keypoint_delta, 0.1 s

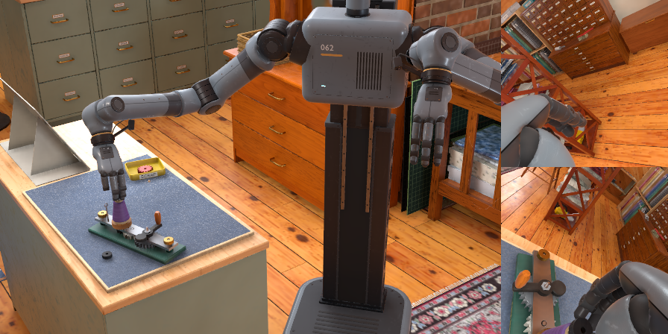R -397 938 1712, -1 100 1, 31 1 -95, 20, tips 17 30 123, 25 66 124, 6 66 124, -13 41 61. L 351 663 1375, 1 100 0, 28 0 96, 96, tips 17 13 122, 29 -106 123, 6 -107 125, -18 -107 121. Base. Camera 1094, -1 45 89, 100 3 0

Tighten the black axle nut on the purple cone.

R500501499518499488485499515t501511498i499493499m500496499r500500497 L501500501 B500500500
